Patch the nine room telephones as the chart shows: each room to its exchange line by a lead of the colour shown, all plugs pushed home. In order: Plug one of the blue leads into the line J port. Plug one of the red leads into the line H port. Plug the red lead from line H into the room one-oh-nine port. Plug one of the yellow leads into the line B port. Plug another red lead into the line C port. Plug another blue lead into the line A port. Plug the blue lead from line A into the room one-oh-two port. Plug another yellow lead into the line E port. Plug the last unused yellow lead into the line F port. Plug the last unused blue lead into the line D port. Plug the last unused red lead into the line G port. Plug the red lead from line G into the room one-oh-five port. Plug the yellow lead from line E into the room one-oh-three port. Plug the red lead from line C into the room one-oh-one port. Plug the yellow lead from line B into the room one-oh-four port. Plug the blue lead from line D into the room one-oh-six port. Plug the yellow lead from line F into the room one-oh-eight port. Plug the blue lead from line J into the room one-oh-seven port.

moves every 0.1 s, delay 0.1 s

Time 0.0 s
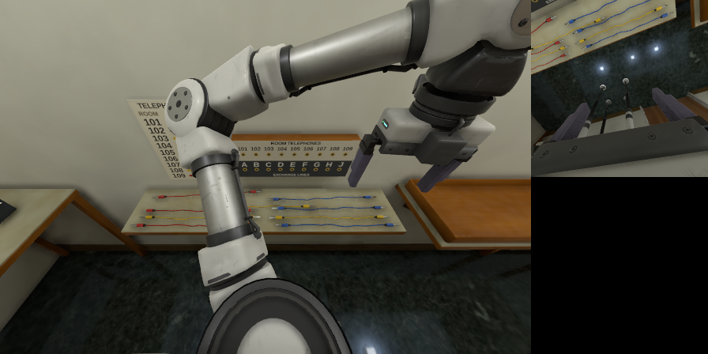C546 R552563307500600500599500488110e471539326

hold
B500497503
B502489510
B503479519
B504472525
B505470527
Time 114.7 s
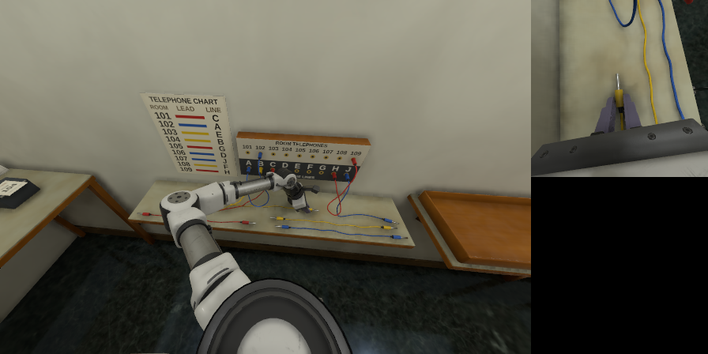C546 R546672367550586498497500400013e443602320

hold
hold
R500490500
R501480500500499500500
R504477499500492500500
R506480497501485500500
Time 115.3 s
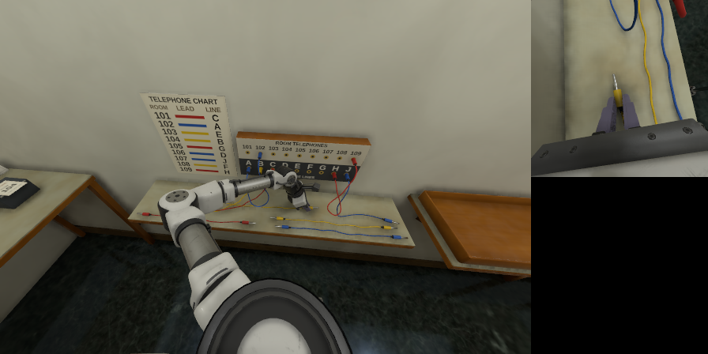C546 R546668367550587499498500400012e443600320

R505481496501482500500e495483499
R503481496500482499500e494482498
R498481498500481499500
R494482500500481499500
R491483500500481500500
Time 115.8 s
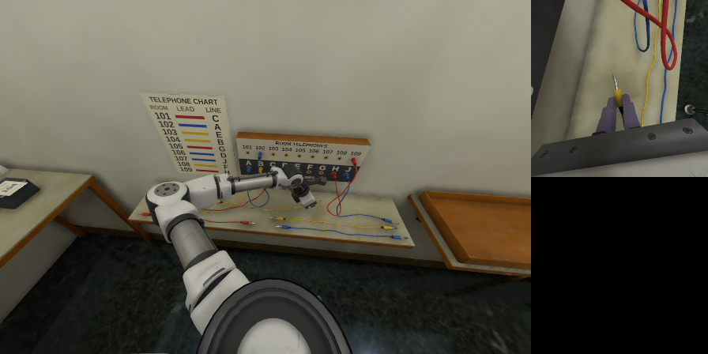C546 R548657366548586517532501405012e438590318

R489484501500481500500
R488484501500481500500
R488485501500481499500
R488485500500481500500e494494495
R487486500500481500500e495491496
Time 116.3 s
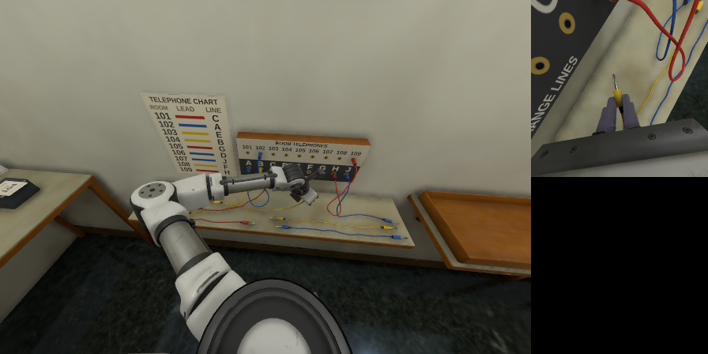C546 R542649366540586531560501420012e435588315

R487486501500481500500
R487486500500481500500
R487486500500481500500
R487485500500481500500
R488485500500481500500
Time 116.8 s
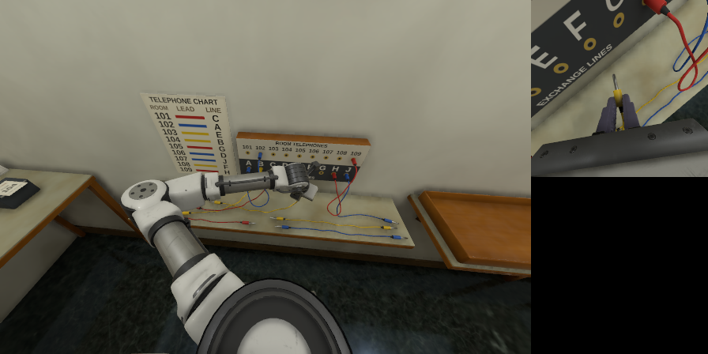C546 R535642366527586543584501446012e433585314

R489484500500481500500e503490504
R490484501500481500500e505490506
R492484504500482500500e506490507
R496489510500485500500
R499493515500489500500
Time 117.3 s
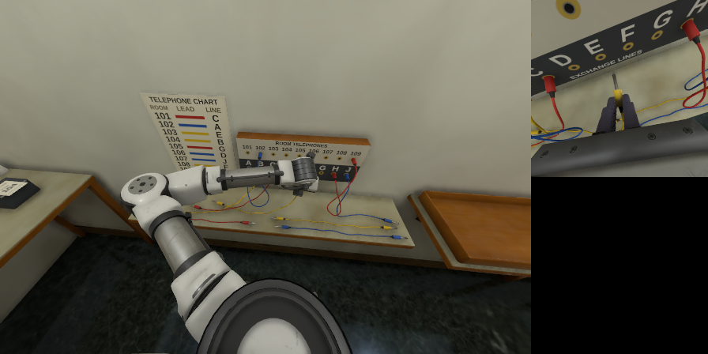C546 R529633367511586550598500478012e435581316

R500497511500494500500
hold
hold
hold
hold
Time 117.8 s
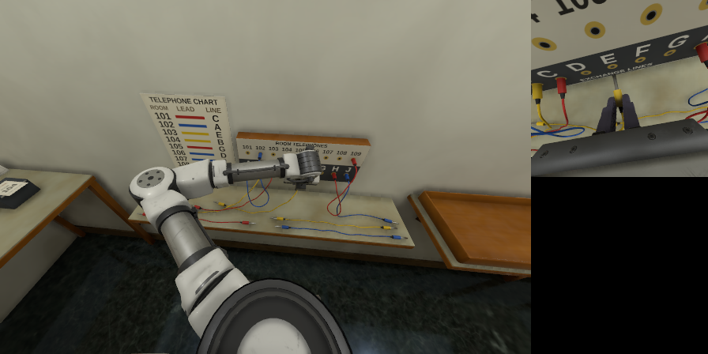C546 R529631371505586551599500489012e438580319

R501500504501500500500
R501499509502499500500
R501499510
R501500509
R501500509
